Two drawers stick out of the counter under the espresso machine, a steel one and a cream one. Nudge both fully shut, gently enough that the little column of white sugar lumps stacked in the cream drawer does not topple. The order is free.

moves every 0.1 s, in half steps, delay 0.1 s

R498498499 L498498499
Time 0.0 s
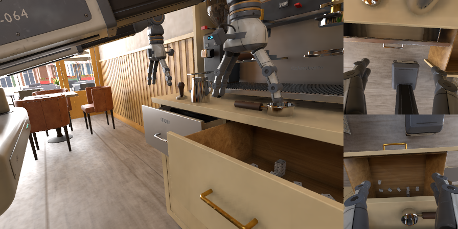C514 R541518359500600500444500583126t500425646i512574647m488574647e518463351 L489514454500600501555501417126t500575645i512426647m488426647e467460443

R487504490 L496512500502500495500
R471514476501498498500 L493534506508498488500
R454528462502498495500 L487560509513498482500
R441542451504498495500 L483580512517498477500
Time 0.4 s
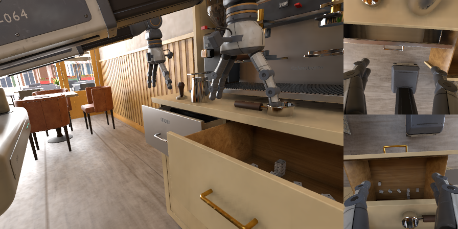C514 R538520356501600500443500582126t500425646i512574647m488574647e515464349 L489518454505600504556500417126t500575645i512426647m488426647e465463442

R437554445504496495500 L482592511519498473500
R441560447504496495500 L482594511521496472500
R448568450502496495500 L481594513522496470500
R454576455502496495500 L481594513520496470500
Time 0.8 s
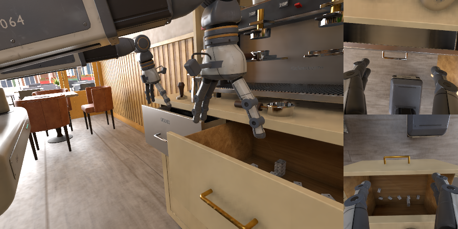C514 R526532345504600504442500581126t500425646i512574647m488574647e501474338 L486538457523596517557501418126t500575645i512426647m488426647e452480436

R466584463504496495500 L483596514520496470500
R480590471504498495500 L487596514520496470500
R495592482503498493500 L490594517521498472500
R505590489502496495500 L492590518520498474500
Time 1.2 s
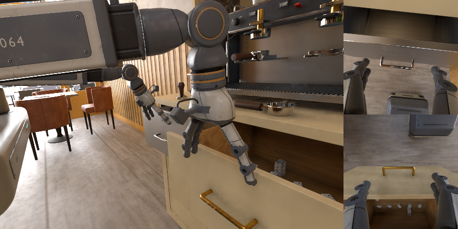C514 R521548339507600506440499580126t500425646i512574647m488574647e491488330 L484555460539587529559500419126t500575645i512426647m488426647e438500431

R512574497502496495500 L494576517517498477500
R514556502 L496558514513498482500
R509532504 L499534508508498488500
R504512502501500498500
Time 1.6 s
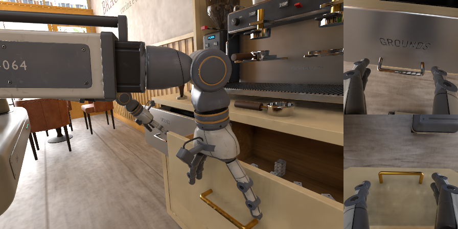C514 R523565338510599508438500579126t500425646i512574647m488574647e492500329 L483572465552575540560500420126t500575645i512426647m488426647e431518428

L500500500
hold
hold
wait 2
R498494499 L499496502
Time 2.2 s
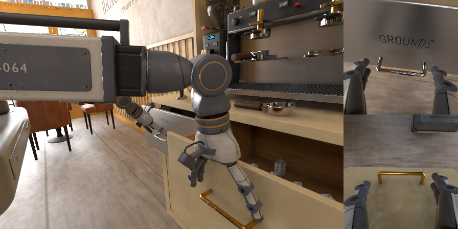C514 R523565338511599508438500579126t500425646i512574647m488574647e492502329 L483573465553574541561500421126t500575645i512426647m488426647e430520428

hold
hold
hold
R502498505 L501496498
R505500509503500499500 L505496498
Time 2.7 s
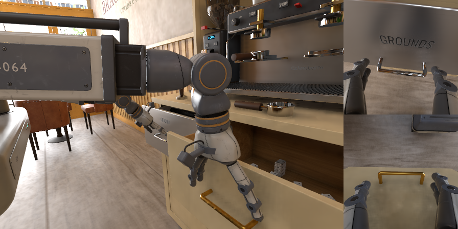C514 R523565338511599508438500579126t500425646i512574647m488574647e492501329 L483572465553574541561500421126t500575645i512426647m488426647e430520428

R512500512504500495500 L509496500501500498500
R520500514505500494500 L511498505
R530498520506500492500 L513498510502500496500
R537498525507500490500 L517498512504500495500
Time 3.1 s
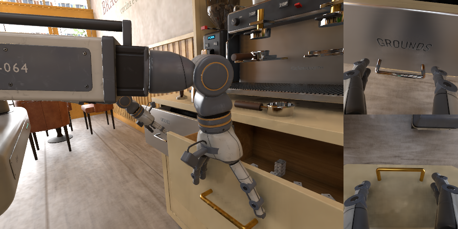C514 R526565340514598511438500579126t500425646i512574647m488574647e493502330 L485572465554574541561500421126t500575645i512426647m488426647e431520428

R549500533510500487500 L520500514505502494500
R556500536511500485500 L524500515505502494500
R561500541512500483500 L526500520505500494500
R563500541513500482500 L529500519506500492500
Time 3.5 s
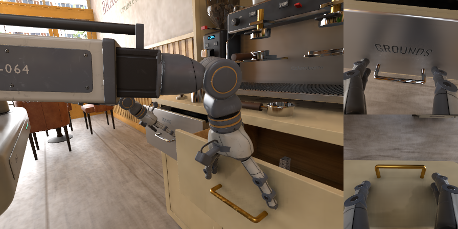C514 R535566346521596516438500579126t500425646i512574647m488574647e498503332 L489572468557570542560500420126t500575645i512426647m488426647e434522430

R564500542515500482500 L529500519506500492500
R564500542515500482500 L529500519506500492500
R565502540515500482500 L529500519506500492500
R563502540512500483500 L529502519505500494500
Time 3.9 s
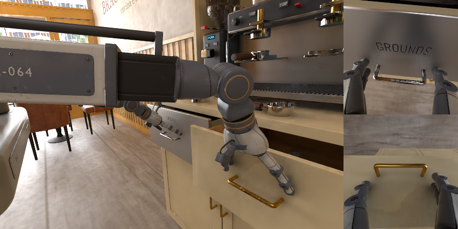C514 R548566355532591525439500579126t500425646i512574647m488574647e504506335 L495572472561565545559500420126t500576645i512426647m488426647e438525433

R563502540512500483500 L528500521505500494500
R563500541514500484500 L528500521506500492500t500499500
R562500539514500484500 L527500519506498492500t500499501
R558500537512500483500 L525500518505498494500
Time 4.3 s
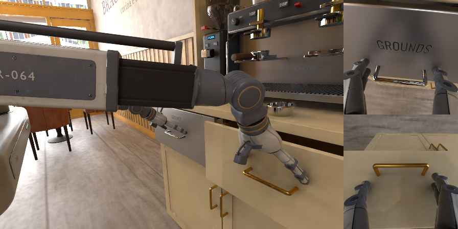C514 R561567364542585532439500579126t500425645i512574647m488574646e511510338 L501573476564561547559500419126t500576645i512426647m488426647e441528436

R551500534511500485500 L524500515505500494500t500498501
R545500531508500486500t500499500 L520500514505500494500
R539500526507500490500 L517498512
R532500521506500492500 L515498511502500496500t500499500
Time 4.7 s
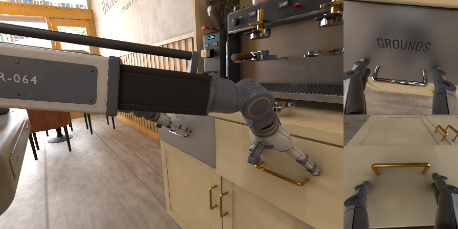C514 R572567371551577538440500580126t500425646i512574647m488574646e517515341 L507573479567556549559500420126t500575646i512426647m488426647e445531437

R526500516505500494500 L511498509502500496500
R520498514505500494500 L509498509502500496500
R516498509 L511498509
R510498507502498496500 L511498509501496498500
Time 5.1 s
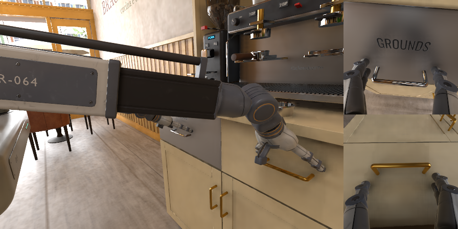C514 R577567375554574541440500580126t500424646i512574647m488574646e521517343 L508573480568554549558500419126t500575645i512426647m488426647e446532439

R508500506m500499501
hold
Rt500501500m500498501
Rt500501499 Li500502501
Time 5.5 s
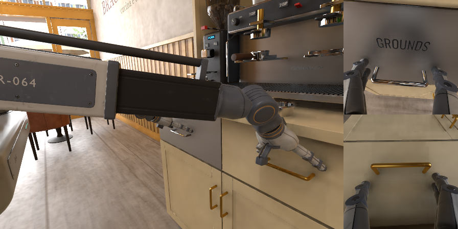C514 R578567375556572542440500580126t500424646i512574647m488575647e521518343 L508573480569553549558500418126t500575645i512425646m488426647e446532439

R504498502 L506496507500496500500
R481498489 L485494493498496504500
R454496471 L456492476495496506500t500500501i500503501
R424492450500500500500t500500501m500499500 L428486456490496513500t500501500i500501500
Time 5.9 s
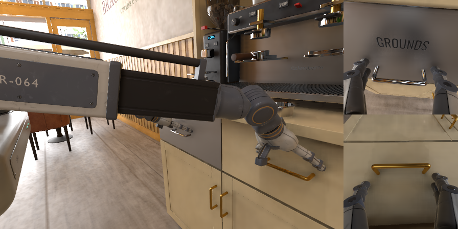C514 R576567374556572542440500580126t500425645i512574647m488574647e520517343 L507573479568555549558500419126t500574646i512426647m488426647e445532438

R412486443 L413480445487496518500
R416484449m500501500 L421478447486498520500
R431486458 L435482455487498518500i500499500
R461490476m500501500 L461488474491500511500
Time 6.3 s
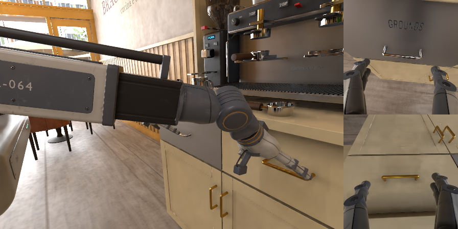C514 R560565363556572542440500580126t500425645i512574647m488574647e504515334 L491570469560566545560500420126t500575646i512427647m488426647e434523430

L484494491496500505500
hold
R500498500
hold
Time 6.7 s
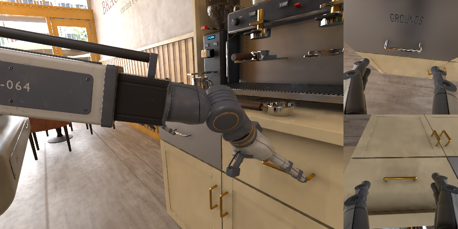C514 R557564361556572542440500580126t500425646i512574647m488574647e499514331 L487569467558569543560500420126t500575646i512426647m488426647e431520429

hold
hold
hold
hold
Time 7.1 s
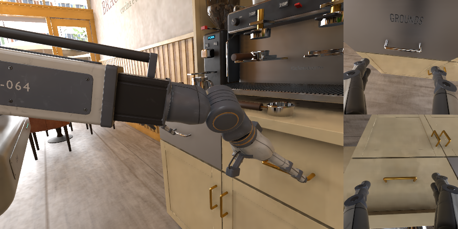C514 R557564361556572542440500580126t500425646i512574647m488574647e499514331 L487569467557569543560500420126t500575646i512426647m488426647e431520429

hold
hold
hold
hold
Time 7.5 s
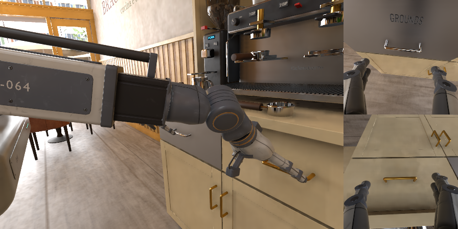C514 R557564361556572542440500580126t500425646i512574647m488574647e499514331 L487569467557569543560500420126t500575646i512426647m488426647e431520429

done
